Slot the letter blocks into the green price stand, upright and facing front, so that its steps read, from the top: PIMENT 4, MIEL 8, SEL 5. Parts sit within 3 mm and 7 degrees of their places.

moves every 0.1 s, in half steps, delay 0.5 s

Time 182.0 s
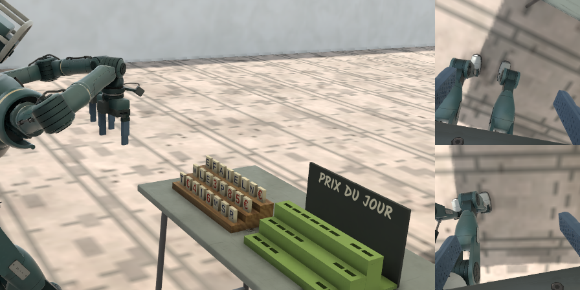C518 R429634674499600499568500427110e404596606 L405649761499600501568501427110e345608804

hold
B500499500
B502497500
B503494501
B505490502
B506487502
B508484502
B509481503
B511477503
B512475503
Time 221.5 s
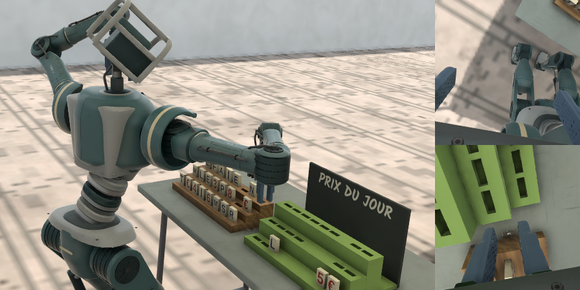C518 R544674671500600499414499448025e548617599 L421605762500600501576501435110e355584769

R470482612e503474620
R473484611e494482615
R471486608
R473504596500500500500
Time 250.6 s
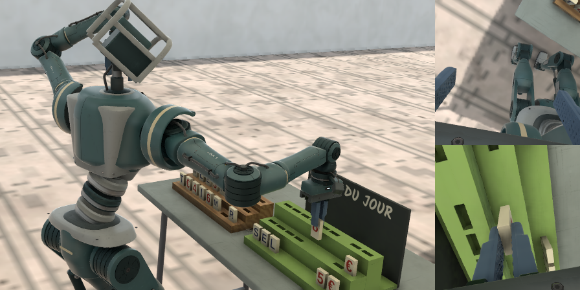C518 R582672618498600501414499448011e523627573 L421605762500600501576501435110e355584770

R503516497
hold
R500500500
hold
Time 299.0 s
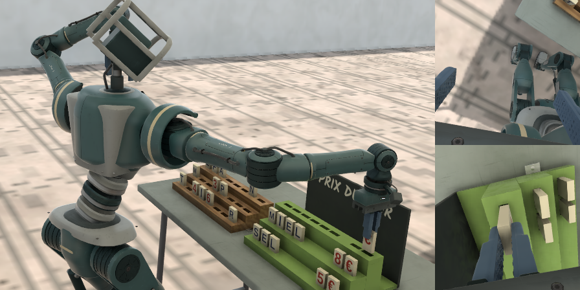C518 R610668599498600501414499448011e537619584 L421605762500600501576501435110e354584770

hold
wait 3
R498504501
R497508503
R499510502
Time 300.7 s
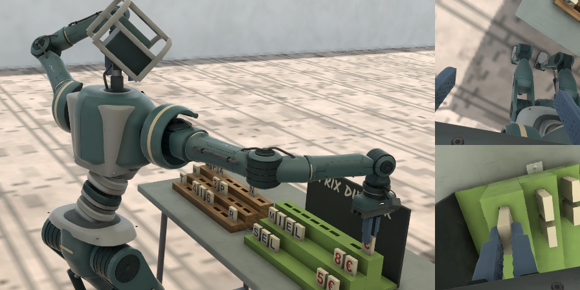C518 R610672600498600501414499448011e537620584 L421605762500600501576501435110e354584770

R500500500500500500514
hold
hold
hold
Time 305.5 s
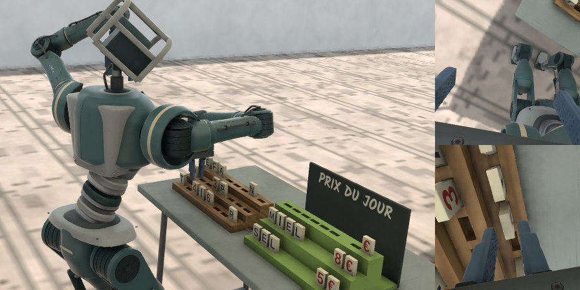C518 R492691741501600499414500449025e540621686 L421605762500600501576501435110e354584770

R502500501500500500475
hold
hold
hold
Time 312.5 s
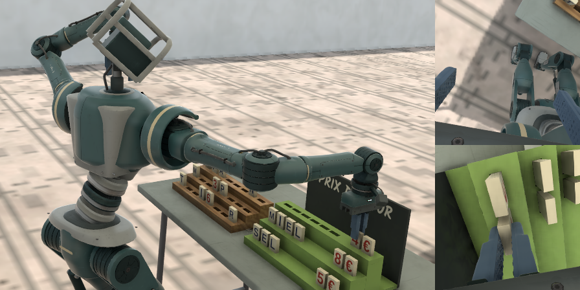C518 R604674609498600501414499448011e535620582 L421605762500600501576501435110e355584770

R500494500
R499484502
R497464503
R490448512
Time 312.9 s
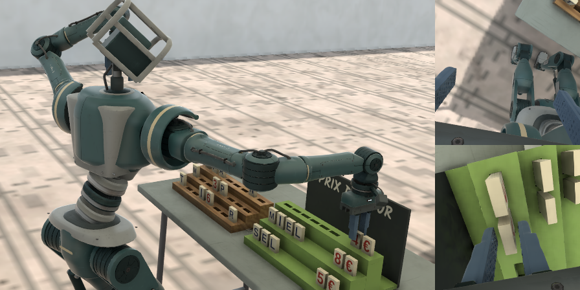C518 R604674609498600501414499448025e535620582 L421605762500600501576501435110e355584770

R476442530
R458448554
R444464575
R432482586502500501500
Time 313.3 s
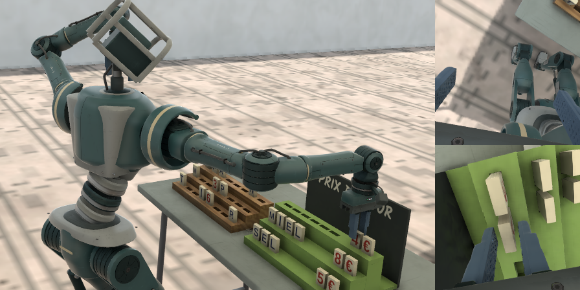C518 R604671609498600500414499448025e535620582 L421605762500600501576501435110e355584770

R429498591
R426506593
R428510593
R428512593
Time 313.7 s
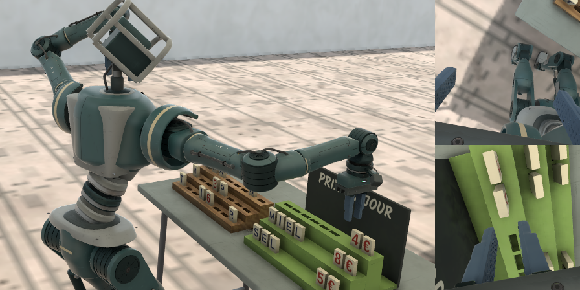C518 R597660617499600500414499448025e533620581 L421605762500600501576501435110e355584770

R428512593
R426512593
R426510593
R426510593
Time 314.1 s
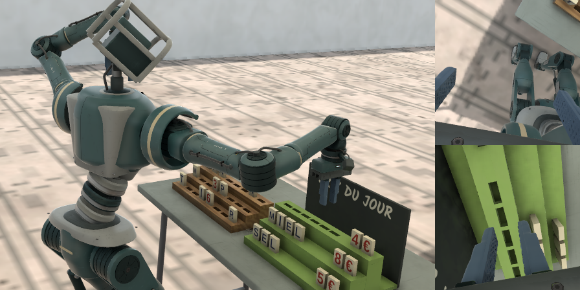C518 R582659635499600500414499448025e533620581 L421605762500600501576501435110e355584770

R427510591
R429510591502500501500e542490563 Le500500500
R426510593
R427510591
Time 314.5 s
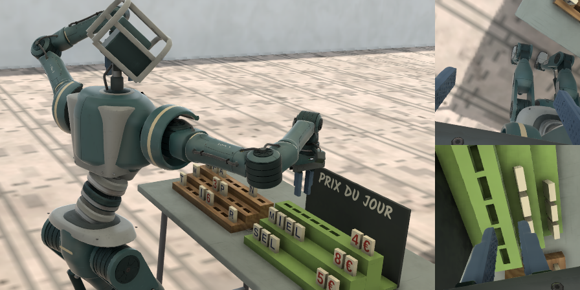C518 R567662654499600500414499448025e539619587 L421605762500600501576501435110e355584770

R425512590
R427510591
R427510591
R427510591e520490615
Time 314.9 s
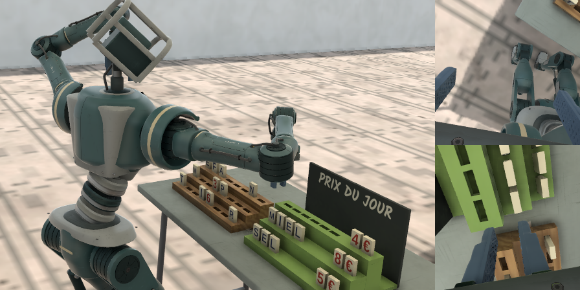C518 R552664673500600500414499448025e548617601 L421605762500600501576501435110e355584770

R427510591501500502500
R429510591
R427510591
R427510591
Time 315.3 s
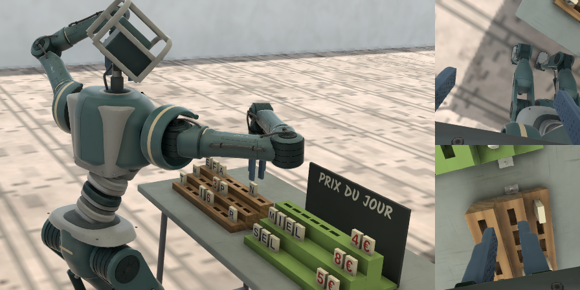C518 R536666692500600499414500448025e556616622 L421605762500600501576501435110e355584770

R427510589
R427510589
R427510589e455498608
R427512589
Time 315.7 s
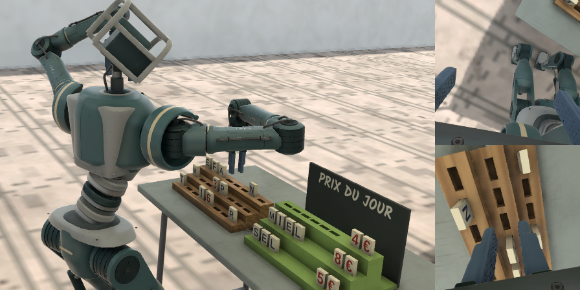C518 R521668711500600499414499448025e557615648 L421605762500600501576501435110e355584770

R429512589501500498500
R430518587
R430526587
R436540581
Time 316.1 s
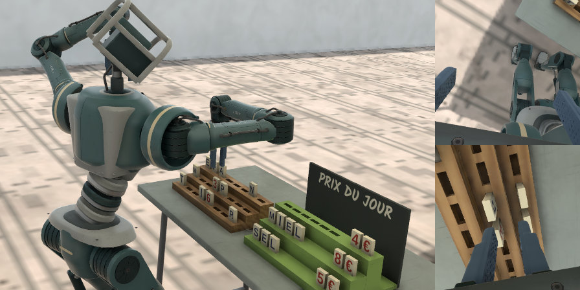C518 R506670729500600499414500448025e549616672 L421604762500600501576501435110e355584770

R443558571
R458570554
R476578532
R489574515
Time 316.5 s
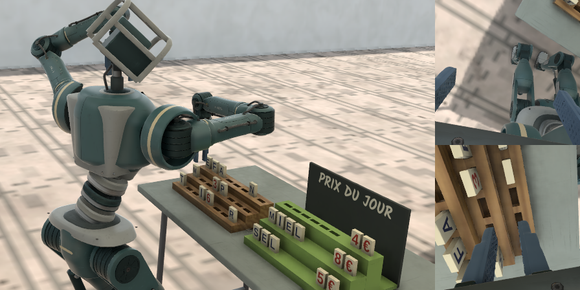C518 R491673748501600499414500448025e535617692 L421605762500600501576501435110e355584770

R499556504
R502534501
R502516499
hold
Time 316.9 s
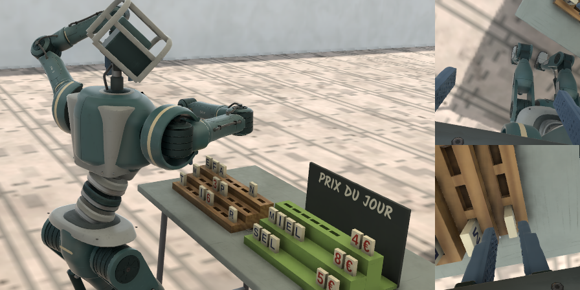C518 R479686761501600499414500448025e523625702 L420605762500600501576501435110e355584770

R500500500
hold
R500500500500500500475
R500500500
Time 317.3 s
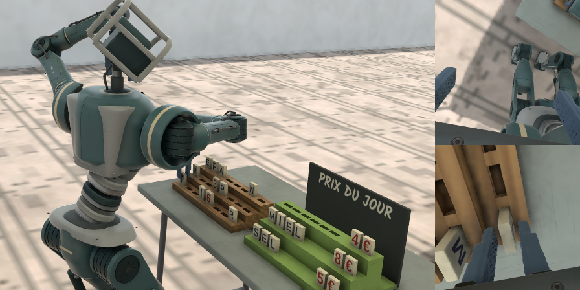C518 R479696763501600499414500448025e521629702 L421605762500600501576501435110e355584770

hold
hold
hold
hold
hold
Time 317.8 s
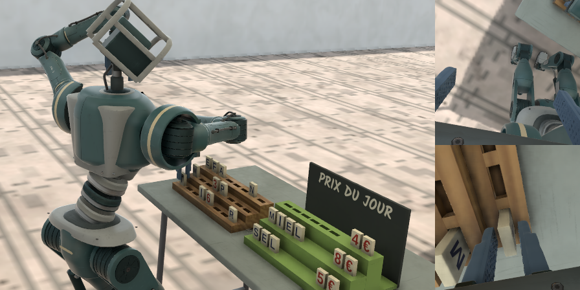C518 R479696763501600499414500448016e521629702 L421605762500600501576501435110e355584770

hold
R500498500
R500494500
R500484500
R501466498
R507446492
R520432477
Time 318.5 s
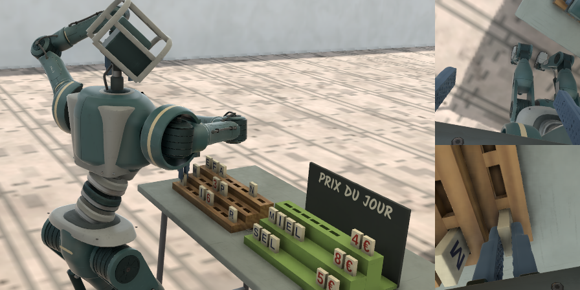C518 R479696763501600499414500448011e521629702 L421605762500600501576501435110e355584770

R536432459
R552442438
R564458425
R569472418
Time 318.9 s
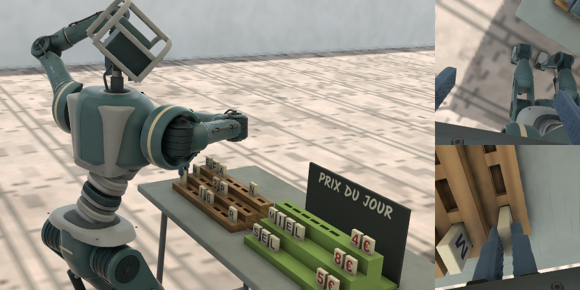C518 R479689762501600500414500448011e523626701 L421605762500600501576501435110e355584770

R572482415
R572486413
R572488413
R572490413
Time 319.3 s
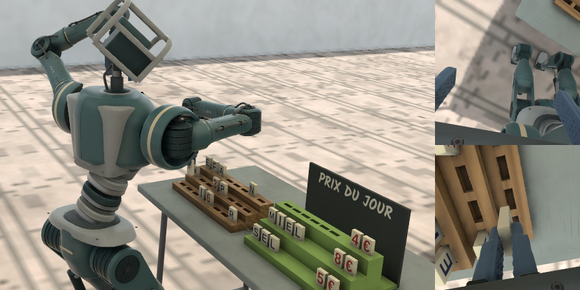C518 R489677750501600500414501448011e536619691 L421605762500600500576500435110e355584770

R572490413
R572490413e533492391
R572490415e527490385
R574490414
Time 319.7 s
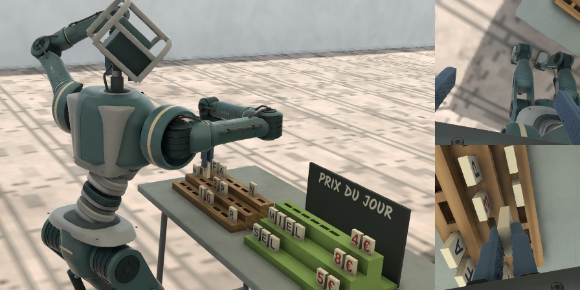C518 R504674732501600500414501448011e549617672 L421605762500600500576500435110e355584770

R574488414
R572488415500500500500
R572488415
R572488413
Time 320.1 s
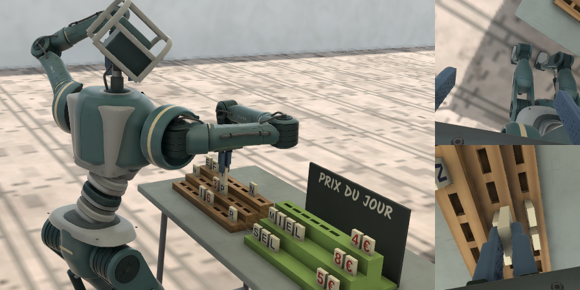C518 R519672714500600500414500448011e557616649 L421604762500600500576500434110e354584770

R572488413
R572490413
R572490413
R574488414
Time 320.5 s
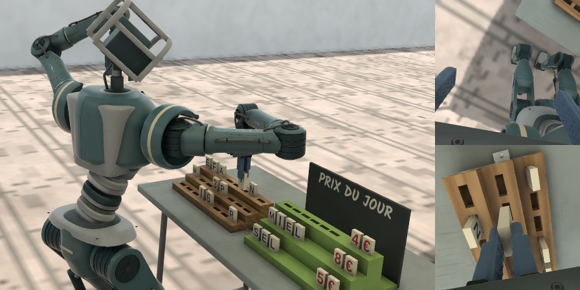C518 R534669696500600500414500448011e556616624 L421605762500600500576500435110e354584770

R574488414
R572490413
R572490413498500499500
R570488413
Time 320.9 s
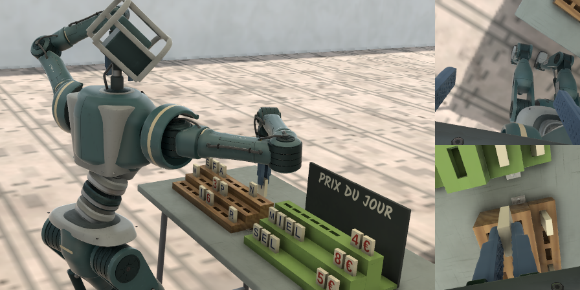C518 R549667678499600500414499448011e549618603 L421605762500600500576500435110e354584770

R570488413e471508466
R572490413e475510472
R572492413e481508480
R572496415e486502485
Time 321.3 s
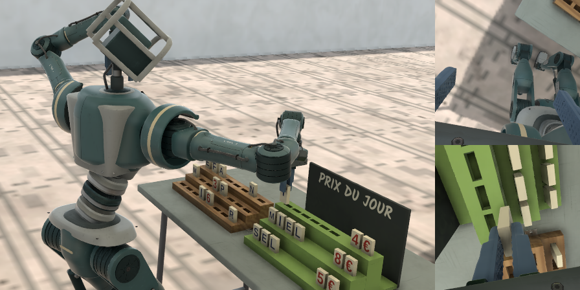C518 R565664660498600501414499448011e541618589 L421605762500600501576501435110e354584770

R566506420e490502491
R556518431e494504494 Le499500502
R541528448496500499500
R523528472
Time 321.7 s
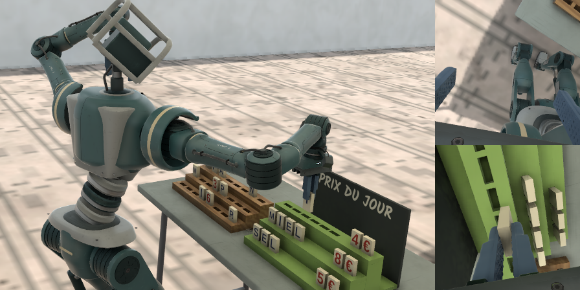C518 R580662642498600501414499448011e535620583 L421605762500600501576501435110e355585770

R510526488
R503514497501500498500
R500504500
hold
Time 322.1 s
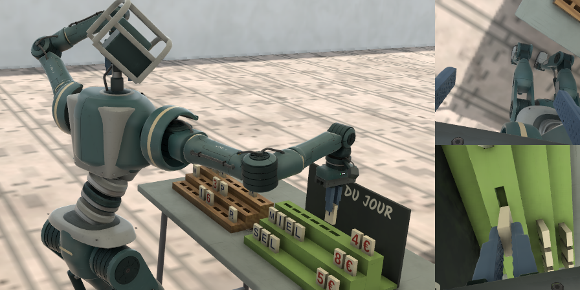C518 R592665628498600501414498448011e534621581 L421604762500600501576501434110e355585770

hold
hold
R499504502
R499506502
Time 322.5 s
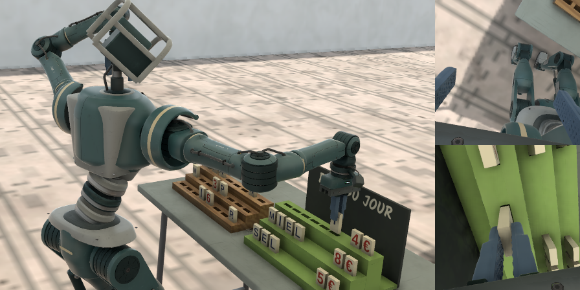C518 R593669627499600500414499448011e534621581 L421605762500600501576501435110e355585770

R499510502
R500510500
R500510500
R500510500
R500510500
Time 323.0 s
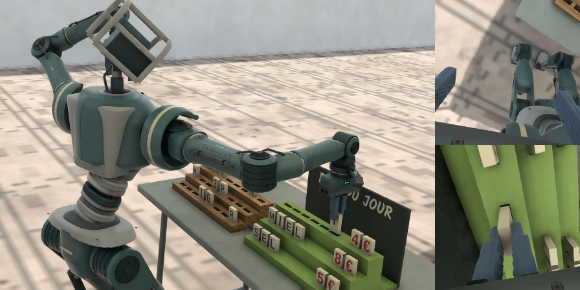C518 R593669627499600500414499448011e534621581 L421605762500600501576501435110e355585770

R500510500
R500510500
R498510499
hold
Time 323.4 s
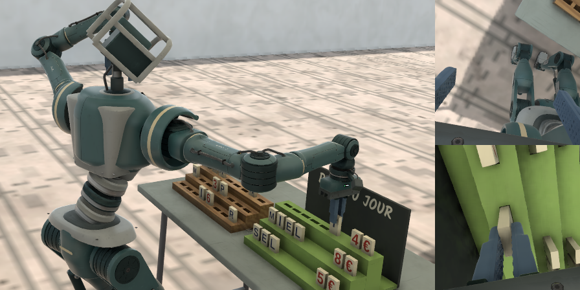C518 R593672627499600500414499448011e534621581 L421605762500600501576501435110e355585770

hold
hold
R500500500500500500514
R500498500
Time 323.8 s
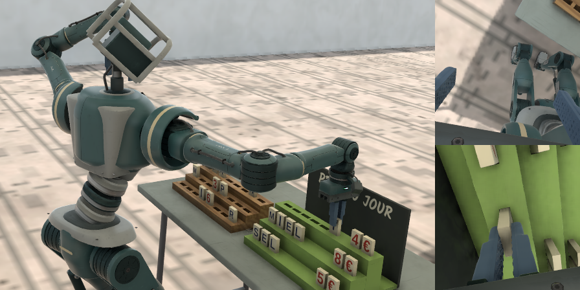C518 R593674627499600500414499448011e533621581 L421605762500600501576501435110e355585770

hold
hold
hold
R500496500
R499484502
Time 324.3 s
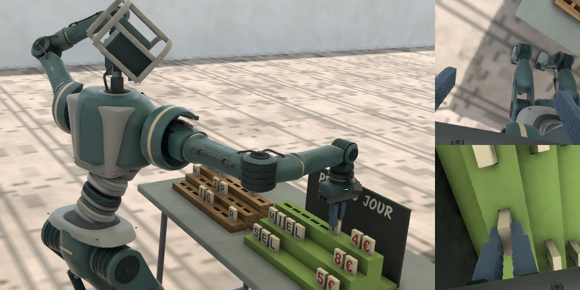C518 R592674627499600500414499448018e533621581 L421605762500600501576501435110e355585770

R499464504
R494448513
R481440534
R466444559
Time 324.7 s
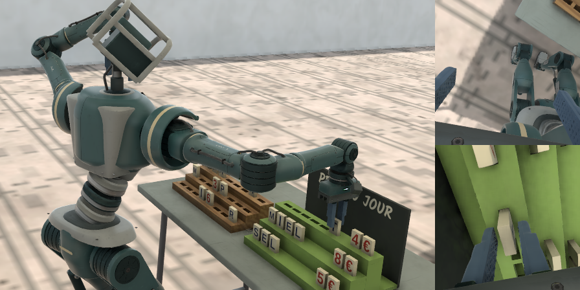C518 R592673627499600500414499448025e533621581 L421605762500600501576501435110e355585770

R452460582
R444478594
R441494599501500502500
R440500601
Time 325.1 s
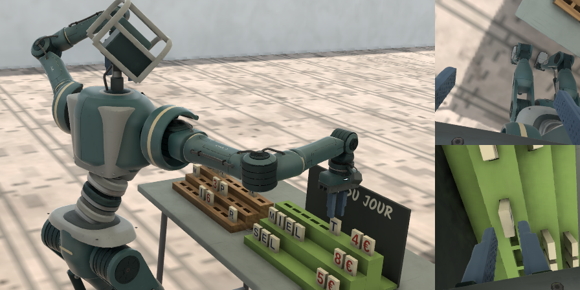C518 R591664630499600500414499448025e534620582 L421605762500600501576501435110e355585770

R440504601
R441506599
R440506601e536486559 Le500498500
R440506601
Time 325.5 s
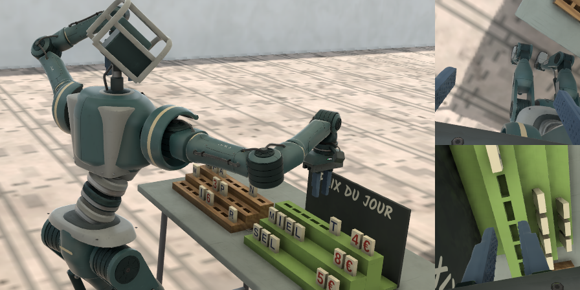C518 R580658648499600500414499448025e539619587 L421605762500600501576501435110e355585770

R441504599
R441508599
R441508599
R441512597e525490589
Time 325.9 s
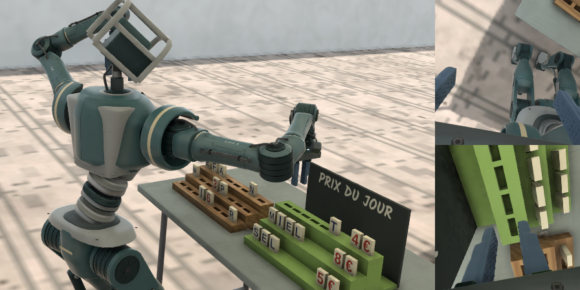C518 R567659669499600499414499448025e547618598 L421604762500600501576501435110e355584770

R442520595e520492594
R446534590e513500594
R454556576500500500500
R466568557
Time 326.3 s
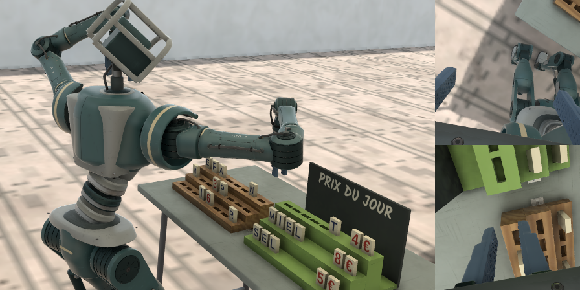C518 R555660689499600499414499448025e554615615 L421605762500600501576501435110e355584770

R479574533
R489570515
R496554505
R499534502
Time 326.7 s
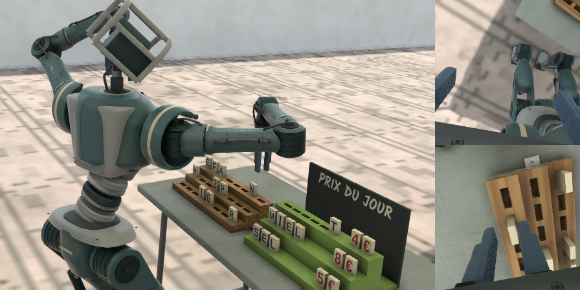C518 R543667708500600499414499448025e557616634 L420605762500600501576501435110e355584770

R500514500
hold
hold
hold
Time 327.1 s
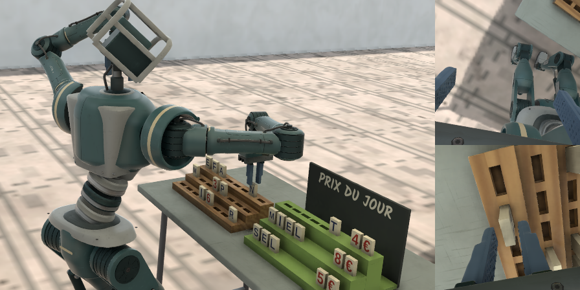C518 R540681713500600499414499448025e557621640 L421605762500600501576501435110e355584770

R500500500500500500475
hold
hold
hold
hold
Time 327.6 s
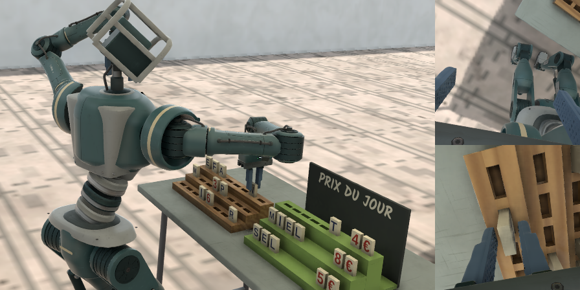C518 R540683713500600499414499448025e557622640 L421605762500600501576501435110e355584770

hold
hold
R502496501
R502492501
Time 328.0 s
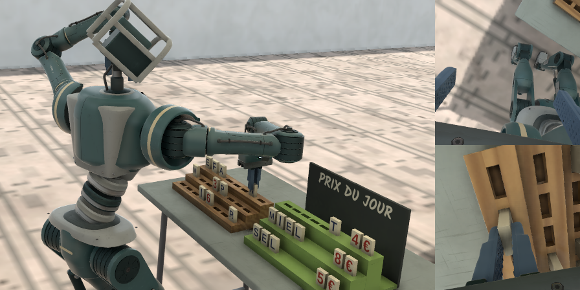C518 R540683713500600499414499448011e557622640 L421605762500600501576501435110e355584770

R500474500
R501454496
R513440477
R529438452
R545448428
R554460412
R558474405e482494401
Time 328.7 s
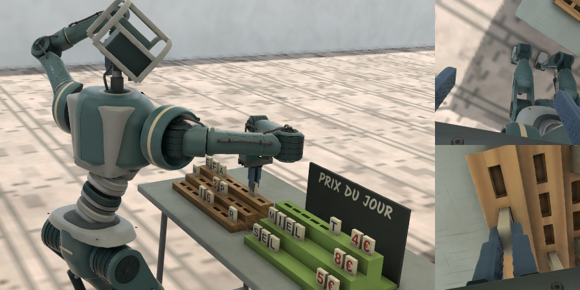C518 R541680713500600499414499448011e557620639 L421605762500600501576501435110e355584770

R559484401e475498403
R560488399e469502403
R560490397e464504412
R562490400
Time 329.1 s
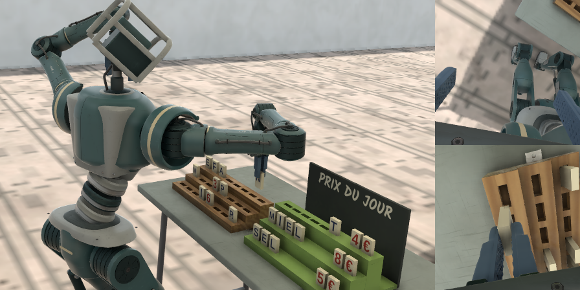C518 R547668701500600500414499448011e556617624 L421605762500600501576501435110e355584770

R562490400
R560490399
R560490399
R560494399
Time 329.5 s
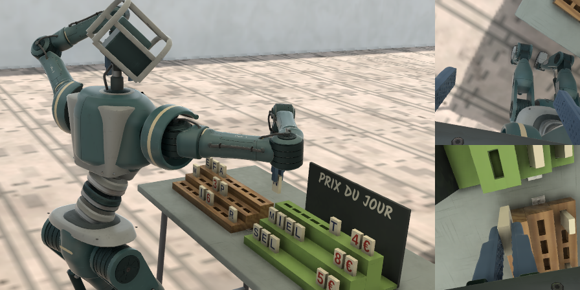C518 R560664681499600500414499448011e550617604 L421605762500600500576501435110e355584770

R559500401
R554512410
R543522425
R527530452
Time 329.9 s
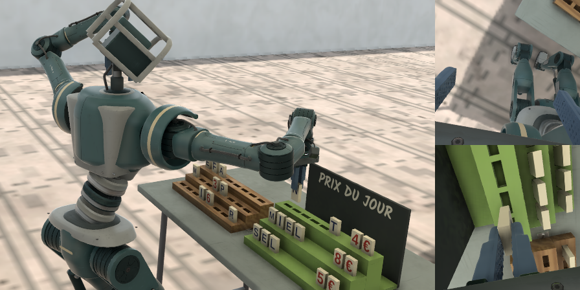C518 R572662660499600500414499448011e542619590 L421605762500600500576501435110e355584770

R515530477
R506520494
R501508498
hold
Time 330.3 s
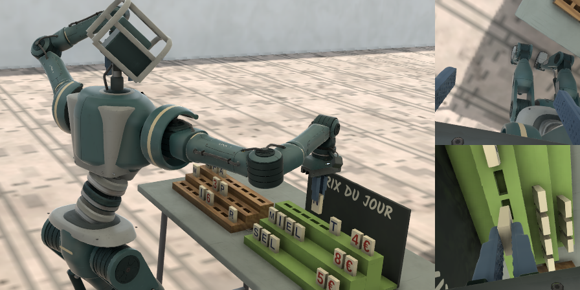C518 R584663641498600500414499448011e536620583 L421605762500600501576501435110e355584770

hold
hold
R500502500
R500504500
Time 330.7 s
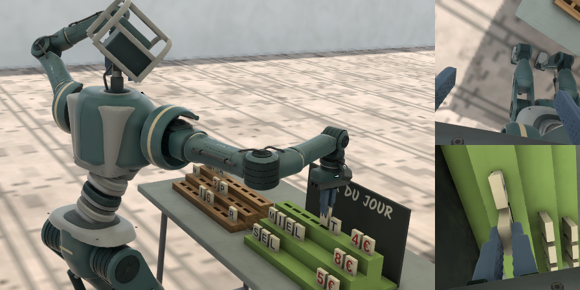C518 R587668636498600500414499448011e535620582 L421605762500600501576501435110e355584770

R500508500
R500510500
R500510500
R500510500
R500510500
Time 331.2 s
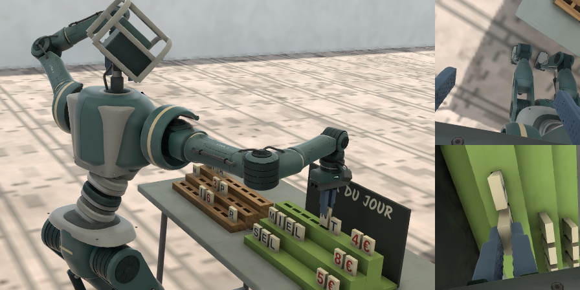C518 R587669636498600500414499448011e535620582 L421605762500600501576501435110e355584770

R500510500
R500510500
R500510500
R500508500
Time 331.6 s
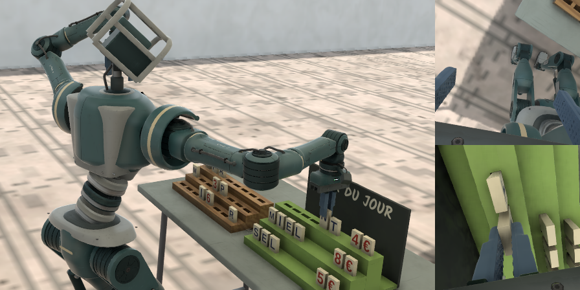C518 R587671636498600500414499448011e535620582 L421605762500600501576501435110e355584770

hold
hold
R500500500501500498514
hold
